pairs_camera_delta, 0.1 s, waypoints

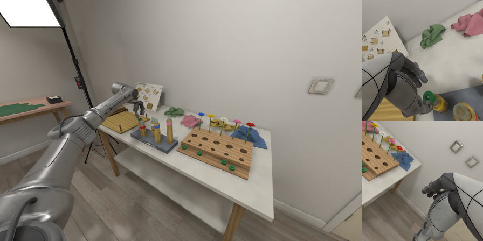R 484 86 164, 0 89 45, 36 -42 83, 104, tips 9 -10 133, 25 112 135, 7 113 135, -11 113 131. L -299 -42 877, 2 89 46, -25 45 -86, 38, tips 14 -24 135, 26 -78 135, 7 -78 136, -11 -43 71. Base. Head 21 27. Camera 523, 0 -89 -45

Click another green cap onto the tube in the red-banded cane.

R: position x=+1 y=+0 z=+0 rotation rx=+0.1 ry=+0.0 rz=+0.0 | L: position x=+16 y=-27 z=-38 rotation rx=-0.1 ry=+4.3 rz=+2.2 grip=-1 thumb thumb_x=+0 thumb_y=+0 thumb_z=+0 index index_x=+0 index_y=+0 index_z=+0 middle middle_x=+0 middle_y=+0 middle_z=+0 ring ring_x=+0 ring_y=+0 ring_z=+0 | base forward=+0 left=+0 turn_left=+0.0
